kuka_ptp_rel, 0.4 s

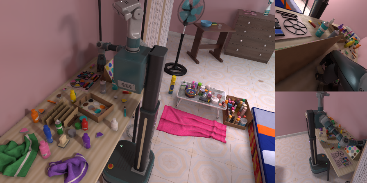R joints 34 52 -29 61 88 -106 -123, 447 -404 33, -1 0 -100, -48 88 1, 17, tips 15 25 125, 15 70 126, 7 43 69, -10 41 61, -21 40 55. Torso joints 699. Base. Camera -274 928 988, 22 -76 -61, -94 -34 9

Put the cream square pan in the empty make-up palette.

PTP_REL {A1 -6.49, A2 5.49, A3 2.98, A4 19.26, A5 9.36, A6 12.60, A7 29.16}
GRIP(2.1)
